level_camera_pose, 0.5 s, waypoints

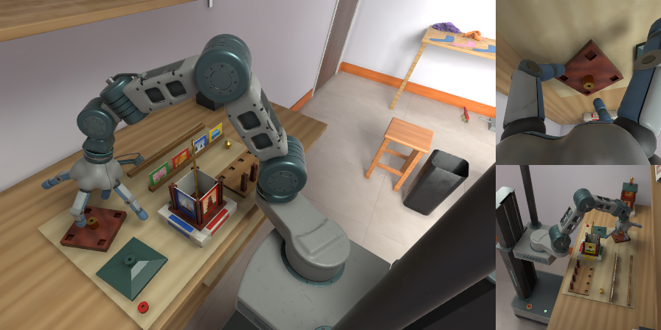R -354 580 429, -27 95 -16, -11 -19 -97, 84, tips 0 -45 157, 126 0 136, 0 58 157, -124 0 137. Base. Camera 655, 5 68 73, 100 -8 0
R412645357473595484489481403084t500500500i500500500m500500500r500500500 B500500500

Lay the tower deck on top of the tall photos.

R411655357473595484488481403084m500499500r499500499
